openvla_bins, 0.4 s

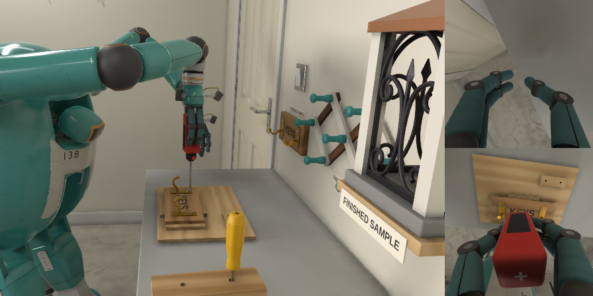R -85 -29 1107, -5 97 23, 31 24 -92, 36, tips 0 -26 145, 12 26 146, -12 26 147. L -72 9 1501, 21 90 37, -34 42 -84, 18, tips 0 18 146, 12 -17 146, -12 -17 147. Base. Camera 471, 4 -97 -25

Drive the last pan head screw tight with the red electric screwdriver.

122 120 168 128 128 128 42 128 128 128 128 128 128 128 128 128 128 128 128 128 128 128 36 128 128 128 128 128 128 128 128 128 128 128 128
